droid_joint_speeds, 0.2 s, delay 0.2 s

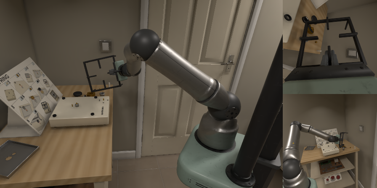R joints -39 52 -65 115 -20 -37 151, 693 -142 195, 89 -29 -36, 34 -11 93, 8. Torso joints 549. Base. Camera 25 686 582, 43 -78 -45, -87 -50 4

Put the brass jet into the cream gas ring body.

[-0.16, -1.08, 0.34, 0.17, -0.68, 0.79, 0.17, 1.00, -0.004, 0.000, 0.000, 0.00]
